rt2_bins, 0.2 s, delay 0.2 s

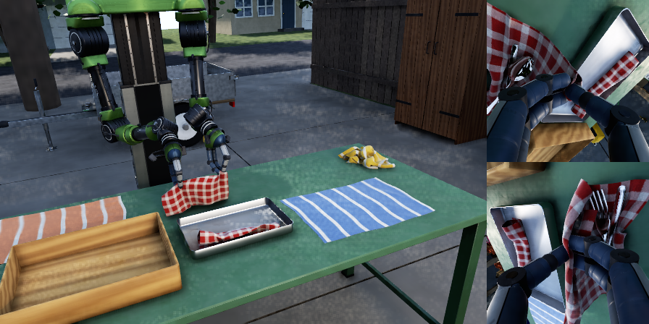R 625 -22 112, 50 0 -86, -86 4 -50, 0, tips 0 -5 143, 12 7 145, -12 7 145. L 628 133 136, 47 0 -88, 78 47 42, 0, tips 0 6 143, 12 -6 145, -12 -5 145. Base. Camera 1791 -231 673, -86 33 -39, 38 92 -5

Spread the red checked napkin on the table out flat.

0 128 128 128 128 128 128 255 128 128 128 128 128 128 128 128 128 128 128 128 128 128 128 255 128 128 128 128 128 128 128 128 128 128 128 128
